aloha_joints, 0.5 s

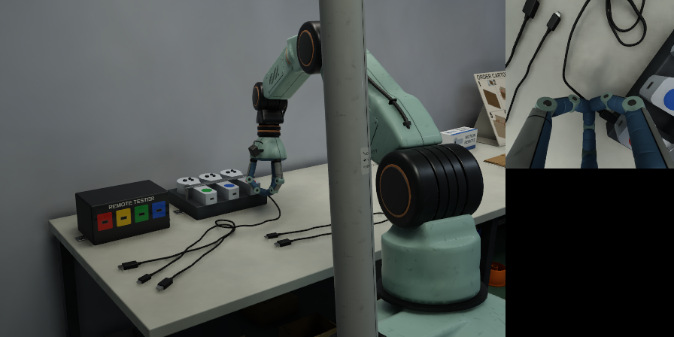R joints 15 47 66 7 71 -18, 544 -132 52, -19 14 -97, 98 0 -19, 0, tips 0 -5 132, 7 3 133, -6 2 133. Torso joints 258. Base. Camera -528 681 525, 78 -56 -29, -58 -82 1
[0.267, 0.818, 1.154, 0.130, 1.248, -0.311, 0.00, 0.000, -0.005, 0.132, 0.007, 0.003, 0.133, -0.006, 0.002, 0.133, 0.258, 0.000, 0.000, 0.000]

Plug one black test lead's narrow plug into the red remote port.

[0.264, 0.835, 1.119, 0.129, 1.266, -0.306, 0.22, 0.000, 0.017, 0.110, -0.024, -0.013, 0.094, 0.024, -0.013, 0.095, 0.258, 0.000, 0.000, 0.000]
